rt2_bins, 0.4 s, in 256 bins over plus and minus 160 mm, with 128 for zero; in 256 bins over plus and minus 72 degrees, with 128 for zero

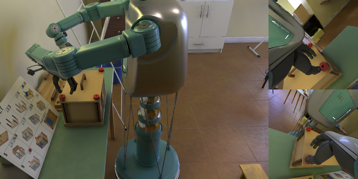R 428 -143 957, -1 0 -100, -88 47 1, 41, tips 15 19 124, 24 75 125, 7 74 125. L 429 125 957, -1 0 -100, 100 -8 -1, 41, tips 16 -19 124, 24 -74 125, 6 -75 125. Base. Camera 123 1048 1597, -3 -82 -57, -100 4 -1

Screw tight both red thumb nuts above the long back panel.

0 141 132 126 128 128 128 147 128 128 128 128 128 128 128 128 128 140 132 126 128 128 128 148 128 128 128 128 128 128 128 128 128 128 128 128
